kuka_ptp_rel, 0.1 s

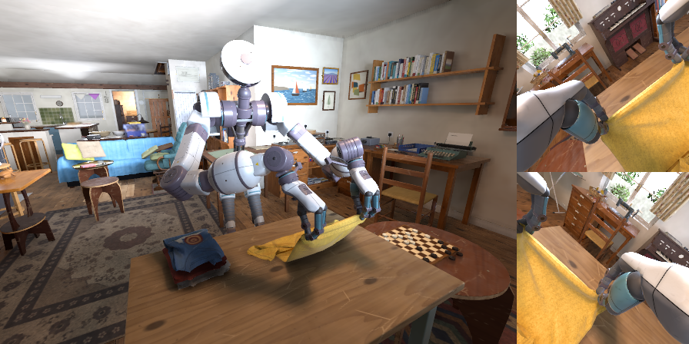R joints 76 22 -52 93 36 -77 29, 815 15 923, 0 0 -100, 92 38 0, 0, tips 22 55 150, 32 70 154, 5 66 152. L joints 55 36 -24 108 29 -87 31, 761 264 924, 0 0 -100, -100 -3 0, 0, tips 23 -52 151, 29 -71 154, 5 -66 152. Torso joints 472. Base. Camera 1388 -336 1308, -92 30 -27, 31 95 -2

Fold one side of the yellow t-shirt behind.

R: PTP_REL {A1 0.59, A2 0.73, A3 -0.21, A4 1.42, A5 1.18, A6 -0.78, A7 0.46}
L: PTP_REL {A1 0.16, A2 0.79, A3 0.07, A4 1.70, A5 0.89, A6 -1.00, A7 0.78}
